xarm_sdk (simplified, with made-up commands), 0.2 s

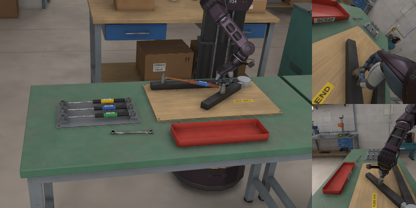R 525 -140 65, 0 0 -100, 14 -99 0, 8, tips 14 24 91, 15 53 91, 6 36 62, -8 34 55, -18 33 50. Base. Camera 2115 -644 843, -87 11 -48, 9 99 6
arm.set_servo_cartesian([525.3, -139.6, 65.3, -179.8, 0.2, 8.1])
arm.set_gripper_position(85)
arm.move_thumb(13.5, 24.2, 91.0)
arm.move_index(14.7, 53.2, 91.4)
arm.move_middle(5.6, 36.4, 62.0)
arm.move_ring(-8.0, 33.9, 55.3)
arm.move_little(-17.6, 33.2, 49.7)
base.move(0.0, 0.0, 0.0)

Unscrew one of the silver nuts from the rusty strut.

arm.set_servo_cartesian([527.2, -138.7, 67.6, -180.3, 0.1, -1.9])
arm.move_thumb(13.9, 21.9, 90.6)
arm.move_index(15.7, 48.2, 91.4)
arm.move_middle(5.6, 36.5, 62.2)
arm.move_ring(-8.1, 34.0, 55.4)
arm.move_little(-17.4, 33.3, 49.9)
base.move(0.1, 0.0, 0.0)
